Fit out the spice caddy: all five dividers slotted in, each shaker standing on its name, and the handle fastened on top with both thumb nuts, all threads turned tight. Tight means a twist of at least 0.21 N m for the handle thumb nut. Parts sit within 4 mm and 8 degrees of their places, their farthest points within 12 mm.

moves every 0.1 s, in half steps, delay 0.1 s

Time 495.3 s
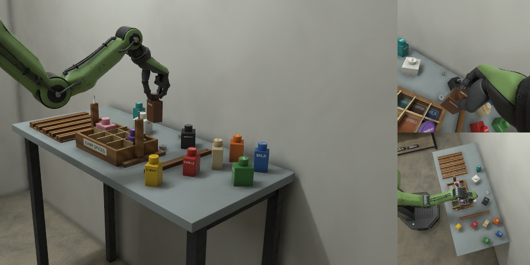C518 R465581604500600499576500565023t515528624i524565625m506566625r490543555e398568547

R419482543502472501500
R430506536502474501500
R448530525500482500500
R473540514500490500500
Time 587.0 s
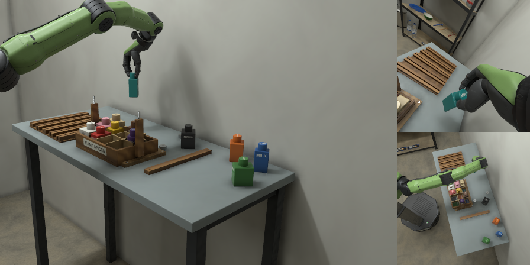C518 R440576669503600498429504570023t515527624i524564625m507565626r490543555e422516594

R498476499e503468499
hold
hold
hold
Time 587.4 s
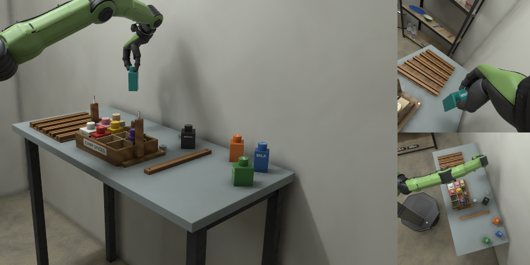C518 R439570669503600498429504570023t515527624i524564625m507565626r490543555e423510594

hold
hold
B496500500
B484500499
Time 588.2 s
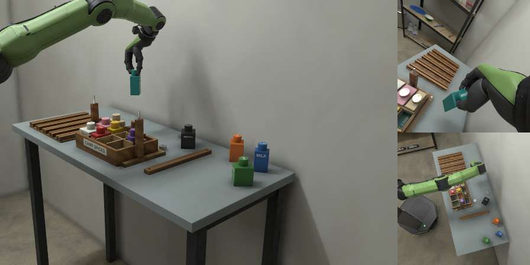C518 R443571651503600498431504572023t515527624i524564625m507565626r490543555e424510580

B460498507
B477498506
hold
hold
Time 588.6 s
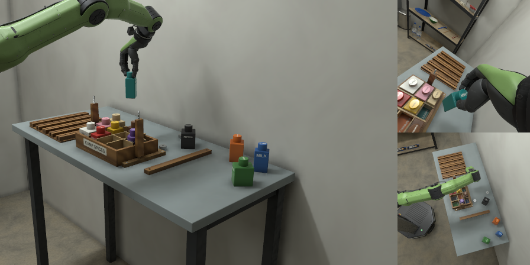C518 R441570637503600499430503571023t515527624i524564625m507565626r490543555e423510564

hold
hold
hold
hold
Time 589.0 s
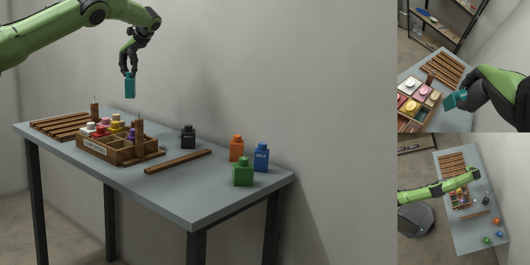C518 R441571640503600498430504571023t515527624i524564625m507565626r490543555e423510565

hold
hold
hold
hold
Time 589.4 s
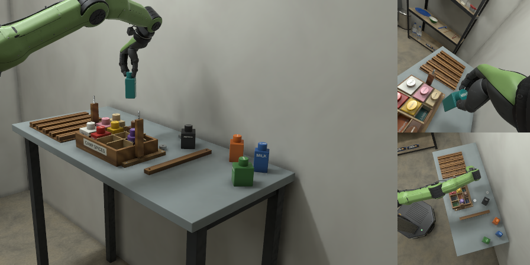C518 R441571639503600498430504571023t515527624i524564625m507565626r490543555e423510564

R499498495500494500500 B500500500
R497500489500488500500
R498500483500480500500
R497500477500474500500
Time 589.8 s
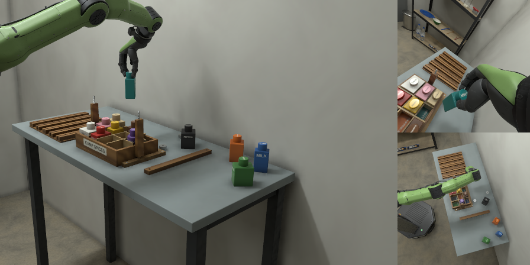C518 R441571638503600498426504567023t515527624i524564625m507565626r490543555e423510564

R496500472500468500500
R495502469500464500500
R495504469500460500500
R495504469502460501500
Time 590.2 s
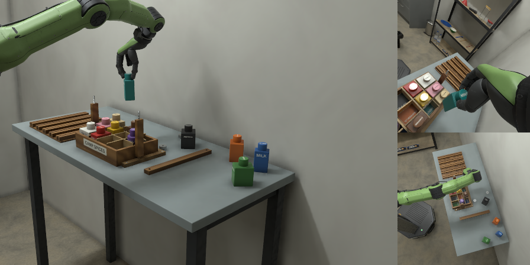C518 R440571632504600499413504548023t515527624i524564625m507565626r490543555e424511564

R494506471501460503500
R496510472501462503500
R496516475499462502500i500495499m499493497
R495522476501462503500
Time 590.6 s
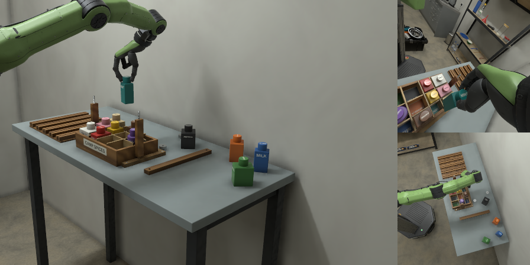C518 R439573626503600502403502522023t515527624i524564625m507565626r490543555e424513566

R495534481501466503500
R497544485501474503500
R499544490500486500500
R499538495500494500500
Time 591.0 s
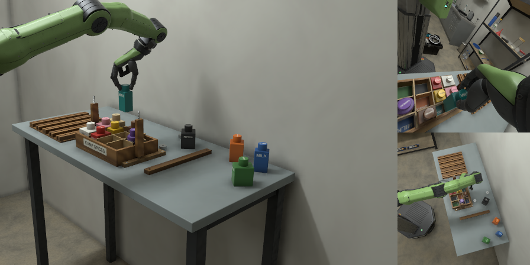C518 R439581623500600502400500500023t515527624i525564625m506565625r490543555e424517569

R498522499
hold
hold
hold
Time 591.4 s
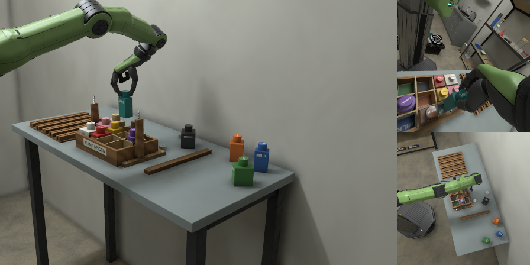C518 R439585622500600502400501499023t515527624i525564625m506565625r490543555e424519569

hold
R500502500
R500514500e500514500
R500530500e500532500
R500546500e500546500
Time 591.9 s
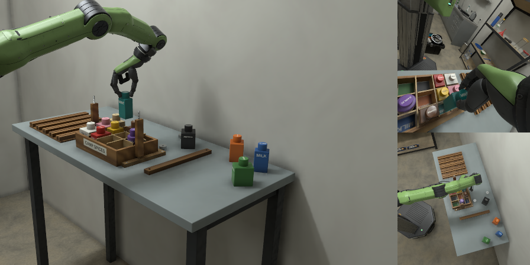C518 R439587622501600502400501499023t515527624i525564625m506565625r490543555e424519569

R500554500e500548500
R500552500e500546500
R499548502e500544500
R499544502e500544500
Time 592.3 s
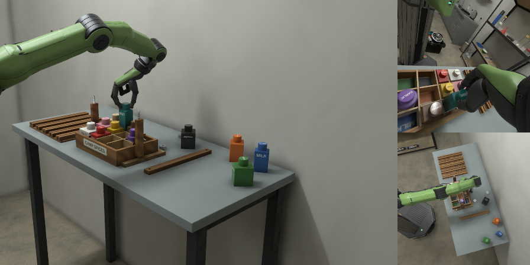C518 R439597622501600502400501499023t515527624i525564625m506565625r490543555e424529569

R499544502e500546500
R500544500e500546500
R500542500e500544500
R500530500e498540499
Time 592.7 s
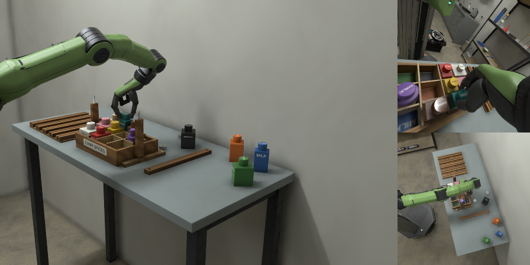C518 R439607622501600502400501499023t515527624i525564625m506565625r490543555e424539569

R500514500
hold
hold
hold
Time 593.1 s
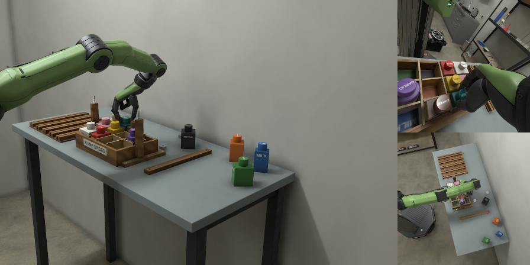C518 R439610623501600502400501499023t515527624i525564625m506565625r490543555e424544569

hold
R499500502t500510497m500495498
Rt500504499i499498499m500498499
R499498502t500499500i500501500m500501500
R500496500t500498500i500502500m500502500
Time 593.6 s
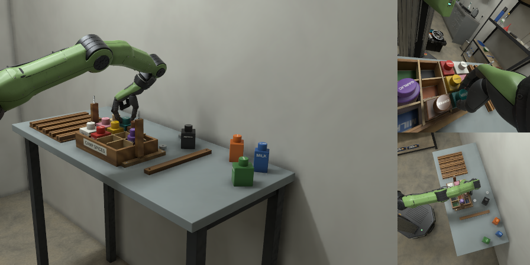C518 R439610623501600502400501499023t515527624i525564625m506565625r490543555e424544569

R500490500t500497500i500503500m500503500
R500484500t500496500i500504500m500504500
R499474502t500495500i500507500m500506500r500498504
R500468500t500497500r500499505
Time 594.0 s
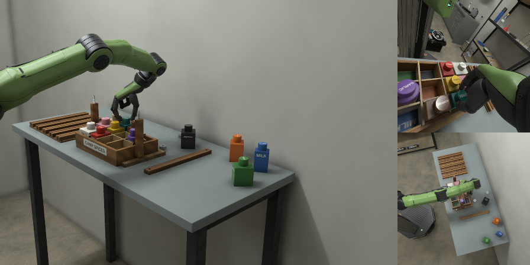C518 R439608623501600502400501499030t515523624i524567625m506568625r490543555e424543569

R498464499i499504500r500500507
R498464499r500499506
R498472499500500500500r500499505
R500482500r500498504
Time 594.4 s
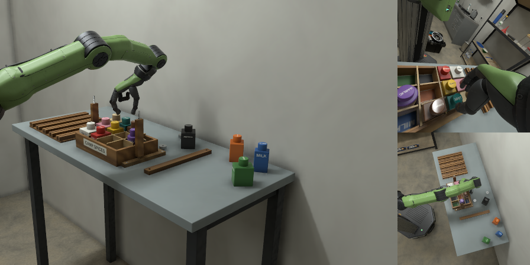C518 R439601623500600502400500499038t515520624i524573625m506573625r490542562e423541569

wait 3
Rm501500500
hold
R498500499
hold
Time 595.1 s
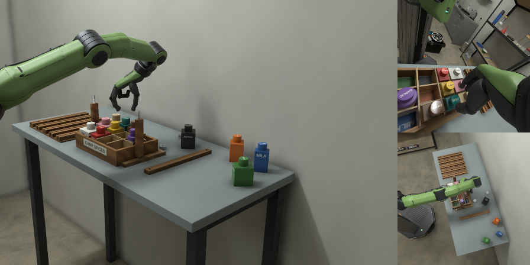C518 R439599623500600502400500499038t515520624i524573625m507573625r490540566e423540569

hold
R500500500500500500500
hold
R500498500
R500486500500502500500
R499472502500504500500
R500462504499510497500
R501460510499520497500
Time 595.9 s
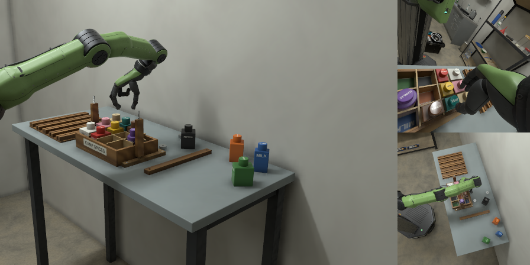C518 R439596623500600502400500501038t515520624i524573625m507573625r490540566e422540568

R503466515499528497500
R503476518499532497500t500499500i500501500m500501500
R504486521499534497500
R505490524499536497500
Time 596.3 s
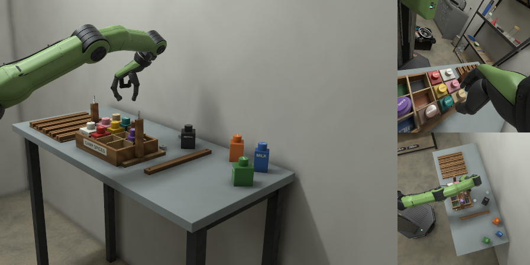C518 R439589625503600502402502518038t515520624i524573625m507573625r490540566e422536566

R504494525499536497500
R505496526498536499500
R505498526498536499500
R505500526500534500500
